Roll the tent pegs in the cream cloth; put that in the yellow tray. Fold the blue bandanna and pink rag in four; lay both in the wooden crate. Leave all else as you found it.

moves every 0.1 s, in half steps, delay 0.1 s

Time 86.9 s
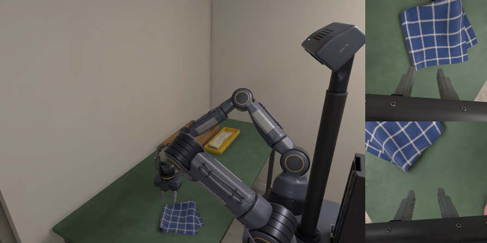C524 R500697515500600499424500565038e566597518 L480698472500600500594500465038e500597408

L500498498
hold
B502498500
B507493500
B514486500
B522478500
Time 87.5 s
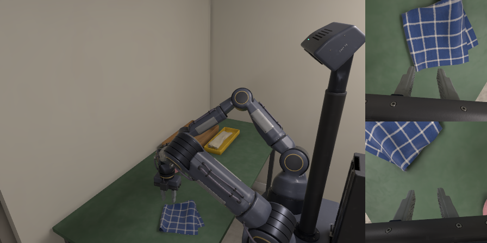C524 R499697518500600500424500565038e566597520 L479697474500600500594500465038e499597410

B529471501
B535465501
B539460500
B542456500
B544455500
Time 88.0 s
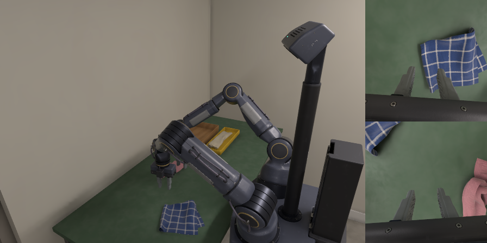C524 R492697543500600500424500565038e560597543 L472698499500600500594500465038e493597433

B546454501
B547452501
B545455500
B542458500
B538461500
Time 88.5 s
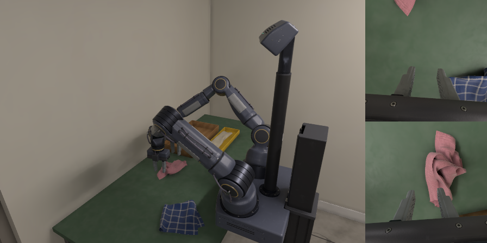C524 R483698581500600499424500565038e550596583 L463698537500600500594500465038e483597473

B534465501
L502498499 B529471500
B522478500
B514485500
B507493500
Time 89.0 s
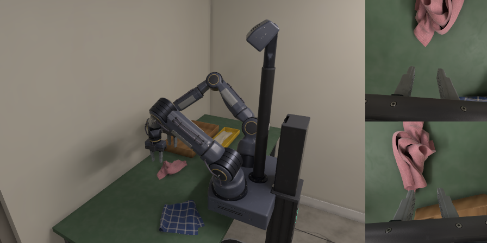C524 R478698600500600499424501565038e545596601 L458698556500600500594500465038e479597491

R501496494502500500500
hold
hold
hold
hold
